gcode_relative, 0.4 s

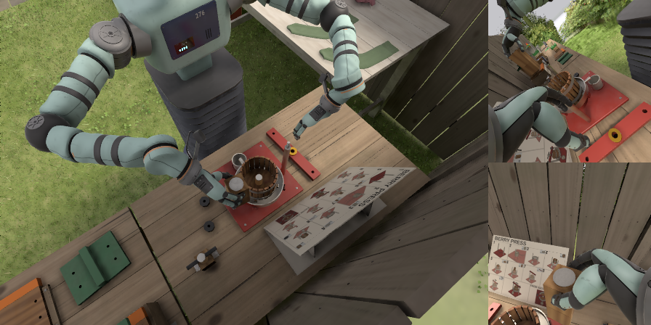R 568 -172 341, 9 64 -76, 99 -14 -1, 43, tips 13 10 104, 17 64 105, 3 65 105. L 489 145 220, -12 0 -99, -6 100 0, 58, tips 12 -4 105, 18 -75 105, 3 -75 105. Base. Camera 789 -261 966, -38 21 -90, 57 82 -5

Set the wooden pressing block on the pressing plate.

T1 G91 G1 X-31.2 Y74.1 Z-13.1 A0.4 B0.2 C4.8 S28.0
T1 M100 (thumb) -1.0 -0.9 0.0
T2 G91 G1 X-0.1 Y0.6 Z0.0 A0.0 B0.0 C0.0 S57.6
